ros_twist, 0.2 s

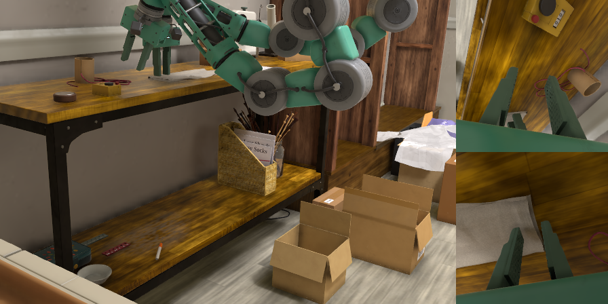R 545 118 794, 1 -2 -100, 2 100 -1, 27. L 482 301 849, 44 0 -90, 88 21 43, 40. Base. Camera -506 1274 1024, 55 -79 -28, -82 -58 3

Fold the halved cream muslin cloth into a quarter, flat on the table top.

right_twist: {linear: {x: 0.001, y: 0.000, z: -0.051}, angular: {x: 0.00, y: 0.03, z: -0.02}}
right_gripper: {position: 0.027}
left_twist: {linear: {x: 0.000, y: 0.000, z: 0.000}, angular: {x: 0.00, y: 0.00, z: 0.00}}
left_gripper: {position: 0.040}
cmd_vel: {linear: {x: 0.000, y: 0.000}, angular: {z: 0.00}}
